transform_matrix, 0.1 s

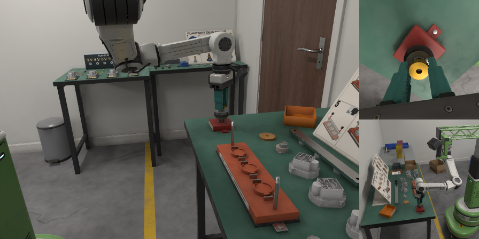R 640 319 89, 0 0 -100, -64 -77 0, 30. Base. Camera 409 -632 411, 7 93 -36, 99 -9 -4
matrix: 0.766 -0.643 0.000 0.640 -0.643 -0.766 0.001 0.319 -0.001 -0.001 -1.000 0.089; gripper: 0.030
base: 0.000 0.000 0.000

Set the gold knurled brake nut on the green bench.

matrix: 0.927 -0.374 -0.001 0.640 -0.374 -0.927 0.001 0.320 -0.001 -0.001 -1.000 0.093; gripper: 0.000
